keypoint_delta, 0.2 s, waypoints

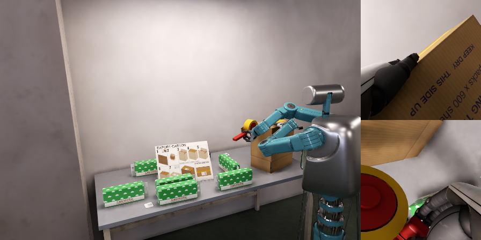R 450 497 1736, -52 -3 85, 20 97 16, 16, tips 15 31 124, 24 63 126, 6 62 125. L 745 536 1813, 2 88 48, 17 47 -86, 30, tips 56 -104 74, 26 -144 97, 4 -153 102. Base. Camera 1607, -1 21 98, 100 5 0

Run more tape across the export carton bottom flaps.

R506500504502515503496487499t495522492i498484495m500491496 L498505504500497503505514478t500500500i501500500m499516515 B500500500
